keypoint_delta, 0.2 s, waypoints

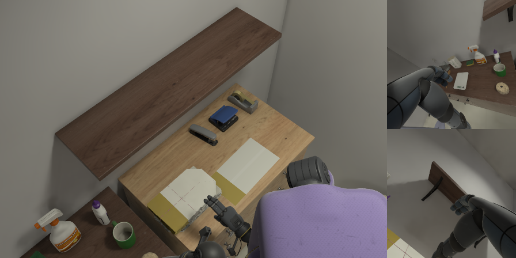R 45 1374 614, -64 39 66, -29 -92 26, 83, tips 17 -11 104, 26 92 107, 7 92 107. L -79 1054 295, 0 100 0, 100 0 0, 83, tips 17 11 104, 26 -92 107, 7 -92 107. Camera 1576, -2 81 58, 100 2 0

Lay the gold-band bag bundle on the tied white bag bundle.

R505474494500499501502498500t500500500i500500500 L500500500
